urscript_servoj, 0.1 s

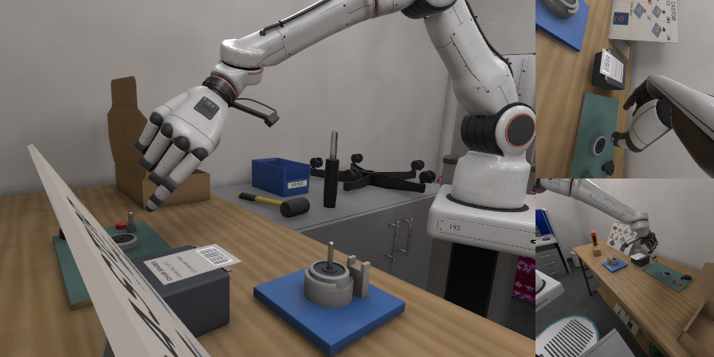R joints 48 32 87 -119 -41 62, 620 -498 139, 23 -52 -82, 85 52 -10, 40, tips 21 24 177, 21 109 178, 9 61 105, -14 57 94, -30 56 84. Torso joints 521. Base. Camera 1014 -46 291, -84 -51 -21, -52 85 3
servoj([0.8446, 0.5522, 1.5176, -2.0699, -0.7227, 1.0757])
rq_move(180)
set_thumb([0.021, 0.024, 0.177])
set_index([0.021, 0.109, 0.178])
set_middle([0.009, 0.061, 0.105])
set_ring([-0.014, 0.057, 0.094])
set_little([-0.030, 0.056, 0.084])
set_torso([0.521])
set_base([0.000, 0.000, 0.0000])

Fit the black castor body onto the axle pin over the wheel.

servoj([0.8649, 0.6519, 1.3903, -2.1145, -0.6557, 1.1273])
rq_move(179)
set_index([0.021, 0.108, 0.178])
set_middle([0.009, 0.062, 0.106])
set_ring([-0.015, 0.057, 0.093])
